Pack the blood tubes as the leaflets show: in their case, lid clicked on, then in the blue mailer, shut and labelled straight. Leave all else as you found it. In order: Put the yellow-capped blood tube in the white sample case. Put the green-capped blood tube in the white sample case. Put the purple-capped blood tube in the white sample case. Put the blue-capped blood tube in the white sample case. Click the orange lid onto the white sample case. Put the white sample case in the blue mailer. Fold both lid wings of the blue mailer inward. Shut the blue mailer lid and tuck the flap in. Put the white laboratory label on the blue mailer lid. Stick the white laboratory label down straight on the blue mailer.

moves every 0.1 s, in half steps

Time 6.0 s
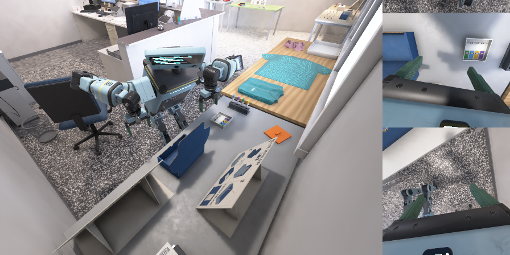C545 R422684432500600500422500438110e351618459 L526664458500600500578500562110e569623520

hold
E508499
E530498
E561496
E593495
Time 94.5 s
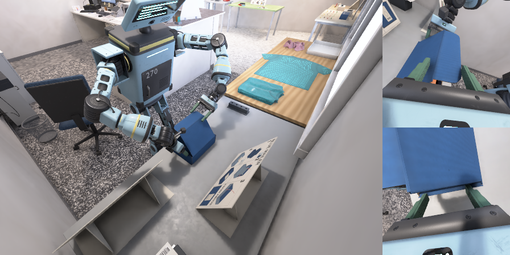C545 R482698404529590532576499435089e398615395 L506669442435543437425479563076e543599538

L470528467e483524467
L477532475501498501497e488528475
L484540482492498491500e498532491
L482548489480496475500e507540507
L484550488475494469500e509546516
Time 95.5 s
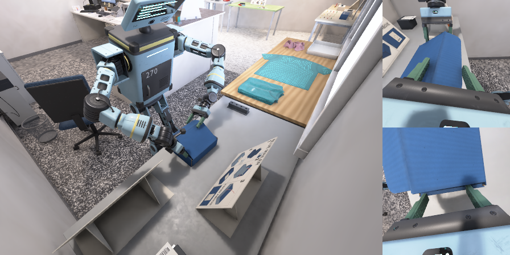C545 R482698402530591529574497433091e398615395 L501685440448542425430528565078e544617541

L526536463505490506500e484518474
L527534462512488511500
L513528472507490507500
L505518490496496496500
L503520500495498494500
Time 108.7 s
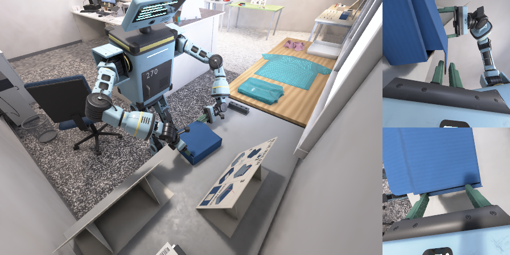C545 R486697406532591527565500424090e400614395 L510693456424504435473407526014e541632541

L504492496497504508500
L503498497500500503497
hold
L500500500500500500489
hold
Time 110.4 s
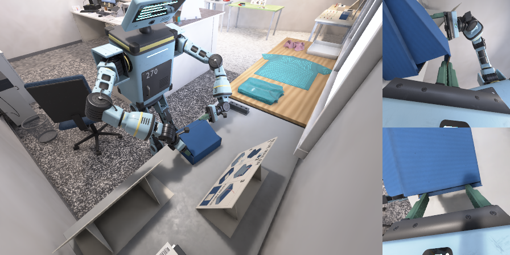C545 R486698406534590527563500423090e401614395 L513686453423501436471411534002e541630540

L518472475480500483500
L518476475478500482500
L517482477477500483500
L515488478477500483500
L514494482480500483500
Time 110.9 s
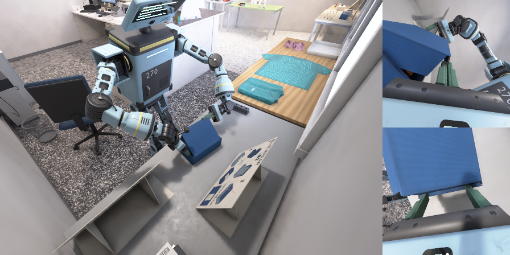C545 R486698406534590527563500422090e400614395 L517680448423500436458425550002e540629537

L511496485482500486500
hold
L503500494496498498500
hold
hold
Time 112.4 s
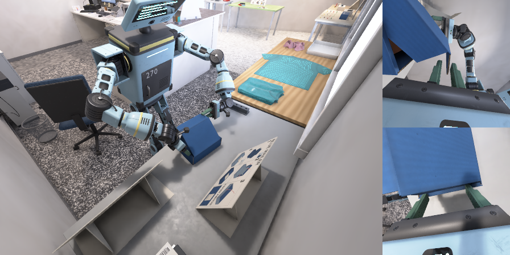C545 R486698406534590528564500423090e401614395 L517676451423500436489401513029e542623539

L537496526507500505500
L540494529503502500540e513500529
L529486514483510475540e508494515
L517480495463518447531e500476492
L511474482454522434500
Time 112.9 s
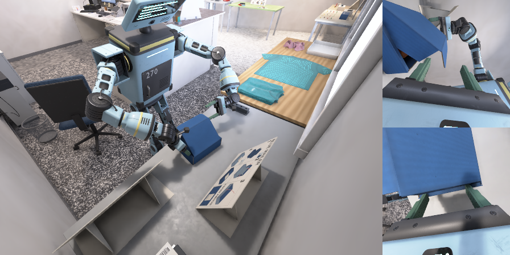C545 R486698407534590528564500423090e400614395 L524672455419510442467410530075e545620543

L511478482454524431500
L514478482454524431500
L516476482454522434500
L515476481454522434500
L516478482456522437500
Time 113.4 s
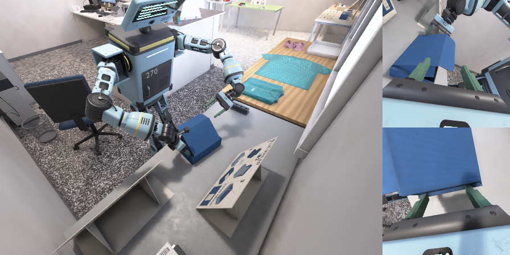C545 R486698407534590528564500423090e401614395 L528665450423539449437467570075e544607539

L511486488474514462500
L504498496492504488500
hold
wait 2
L500500497
L502500496
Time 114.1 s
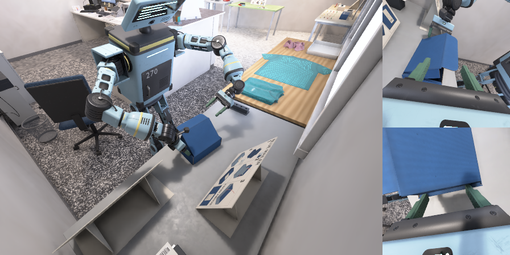C545 R486698407534590528564500423090e401614395 L529664450426543449437480575075e544602539

L502500496
L502500496
hold
hold
hold
L476514492493500495523
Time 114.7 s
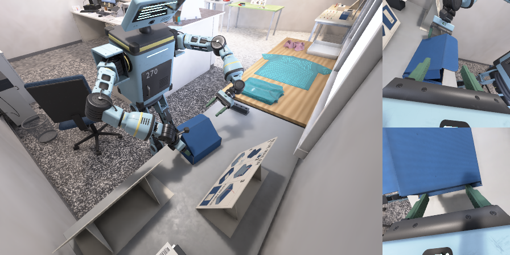C545 R486698407534590528564500423090e401614395 L529664449426543449437480575075e544603539

L455526484489500491500
L450528481490500492500e494494487
L456526478492500494500e490494480
L462526475
L466526474
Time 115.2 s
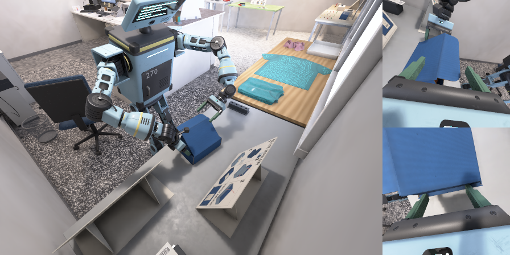C545 R486698407534590528564500423090e401614395 L516670444428543446436490576098e542603535

L469526474
L472526475
L487520477
L502512482
L512510486
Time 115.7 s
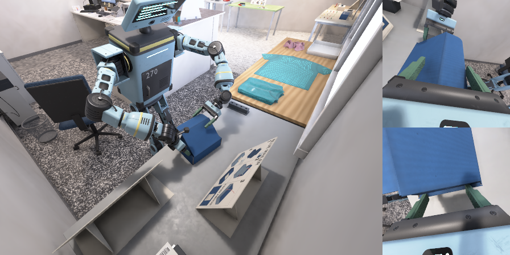C545 R486698407534590528564500423090e400614395 L511676439428543446436490576098e539608530

L512514486
L511520488493498493500
L511524488485498487500
L511530488480500483500
L511536488480500483500e497524500
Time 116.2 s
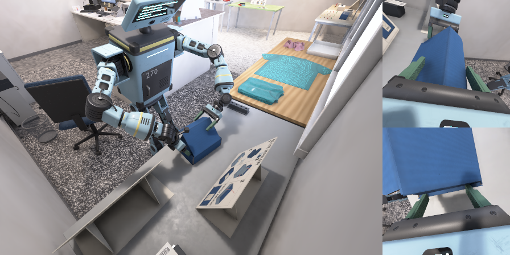C545 R486698406534590528563500423090e400614395 L513681436431544442436502577098e538613529

L512540486482498486500e493528495
L515540484486498488500e489536494
L515538481490500492500e485540489
L515532481496500496500
L509524486500500497497
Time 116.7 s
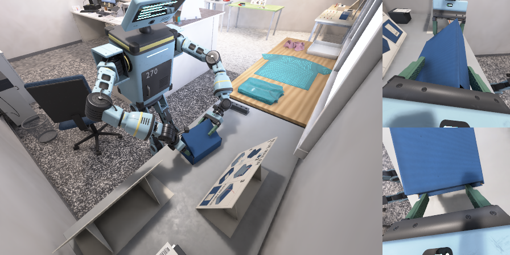C545 R486698406534590527563500422089e401614395 L517689432436542436437518576099e535622527

L503518492503498500509
hold
L499510496
hold
hold
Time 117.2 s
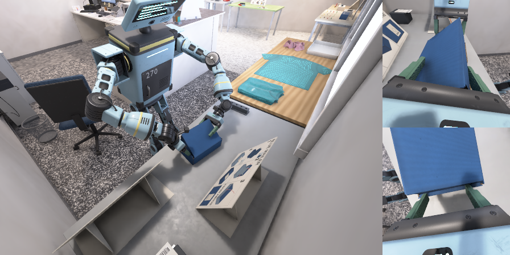C545 R486698407534590527563499422090e400614395 L517691432436542436437519575099e535623527

L496504498500500497490
L493504501492500491490
L487504506489500488490
L485504508489500491490e511488515
L485506508493502495490
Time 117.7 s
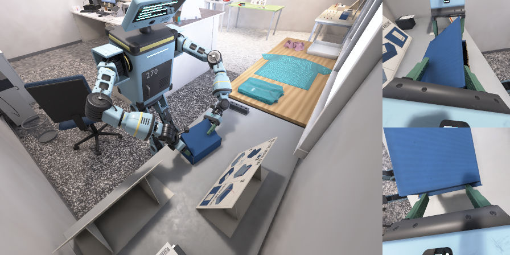C545 R486698407534590527563500423090e400614395 L517691433440541431439531572081e538622530

L487510506500502500490
L487514506508502506500
L487516504512504511490
L489516502515504511500
L488520505516504512503
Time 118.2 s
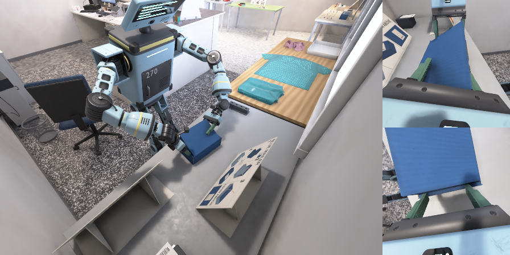C545 R486698407534590528564500423089e401614395 L516692433440541431436528572071e537622530

hold
L493512501510506505497
hold
hold
R500502497500500500500 L500502497500500500500
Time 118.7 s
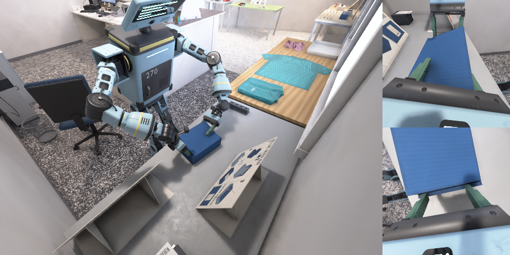C545 R486698407534590528564500423089e401614395 L516694434439541433437525573073e536623529

hold
hold
hold
L499502501
R500506500 L497504503506502503500
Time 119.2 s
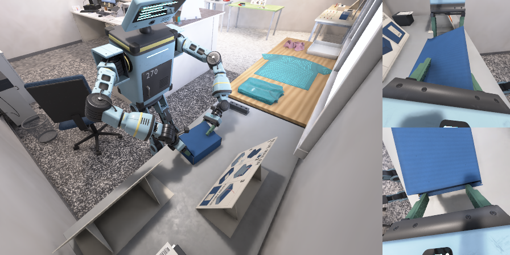C545 R486698406534590528564500423090e400614395 L516693434439541433437526573072e537623529

R500514500 L493508504510504505500
R500518500 L487510512512504508500
L475506523516504512500
R500518500 L469508531519504512500
L467516532519504512509
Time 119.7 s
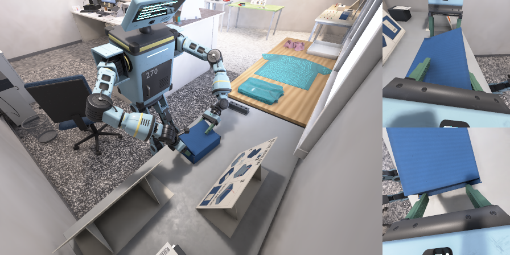C545 R486698407533590529564502423090e401615395 L514692437437543435434516574075e538619530

L467524530521508514500
L471532524
L476536519517510509500
L478540517
L479544516
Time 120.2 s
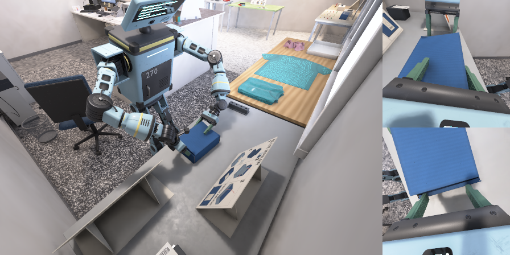C545 R486698407533590530564502423090e401615395 L512695439437540434433516573080e539622532

L480544513524510508490
L481540512
L482540513
hold
hold
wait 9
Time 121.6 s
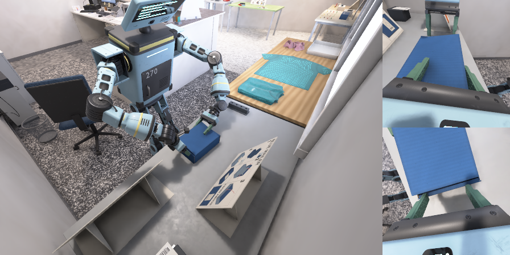C545 R486698407533590529564502423090e401615395 L512696440436539433433516573080e539624533

hold
hold
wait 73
L487512504535502514510
L490486501543496523500
L489468502541498525500
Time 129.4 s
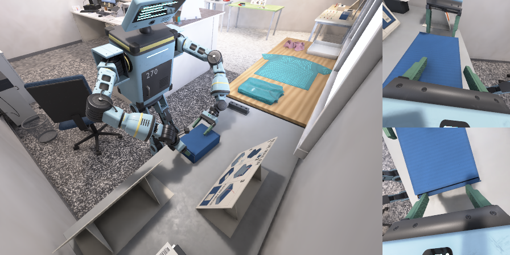C545 R486698407533590530564502423090e401615395 L511695440435542436430502572090e539620531

R500514497 L479474516532502520500
R500502497 L476496524519502512500
R499490496 L479508522508502506490
R496478493 L487516515
R491478490 L494520508
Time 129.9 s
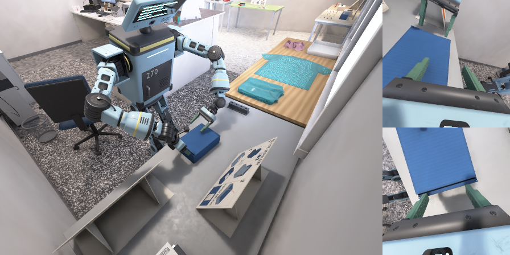C545 R486695406534590528564500423090e399613395 L506692444431544443432485571080e539614530

R492490494 L496524504
L497526503
L499528501
L501524501
L500516503
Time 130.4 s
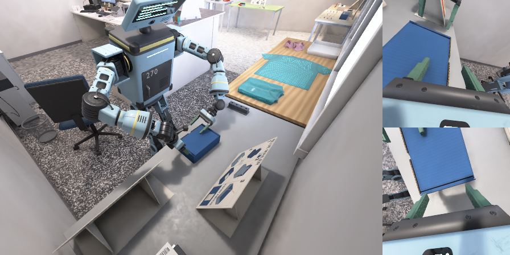C545 R485693405534590528564500423090e398612395 L505696444430543443432486572079e538618529

hold
hold
hold
R496476498500494503500 L501498501
R492448497500490503500e490472498 L503480503
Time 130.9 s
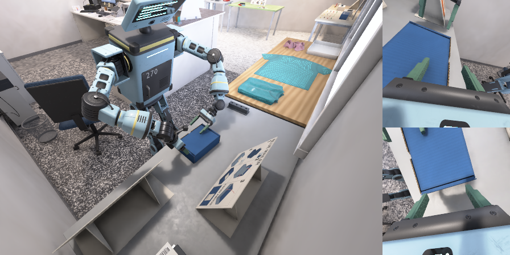C545 R484692405532590528565500424090e397611395 L505696444431543443432486572080e538618530

R496436498499490501500e490464498 L512456511
R501436504497492503500 L520444519
R521430508493496504500 L526440523
R543416509487502506500 L527432521501498504500
R558412510478504512500e564436514 L518418514499492514500
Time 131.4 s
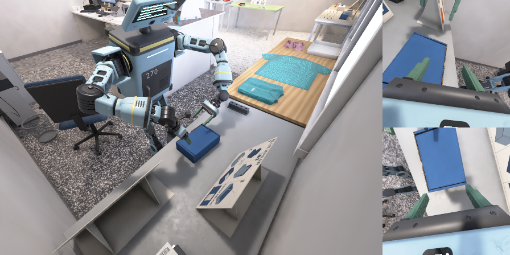C545 R488671406529593524569498427090e399601395 L511680449431543442431484571080e543603536

R566414510470506514500e582426525 L508402503499486525500
R570414509464506517500e593426537 L502392496498484531500
R572414508464506517500e598430549 L498388491497484530500
R570414509471506513500e591442553 L495390491499490520500
R567408512480504508500e578452553 L496390493500498506500
